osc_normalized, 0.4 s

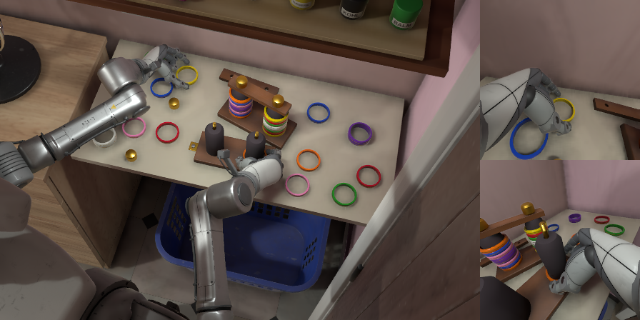R 624 -158 32, 51 47 -72, 65 -76 -3, 38, tips 12 11 134, 16 84 135, 7 47 77, -11 43 68. L 772 123 17, 33 -61 -72, -86 -50 3, 42, tips 12 -10 134, 16 -89 136, 7 -47 80, -11 -44 71. Base. Camera 13 -385 1287, 41 18 -89, 44 -90 2

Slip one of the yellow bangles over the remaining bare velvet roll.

[-0.002, -0.006, 0.153, 0.000, 0.000, 0.000, 0.14, -0.007, -0.024, 0.000, -0.001, 0.034, 0.000, 0.000, 0.000, 0.000, 0.000, 0.000, 0.006, 0.002, 0.002, -0.014, 0.000, 0.000, 0.000, 0.32, 0.002, -0.017, -0.001, 0.000, 0.046, 0.000, 0.000, 0.000, 0.000, 0.000, 0.000, 0.000, 0.000, 0.000, 0.000]
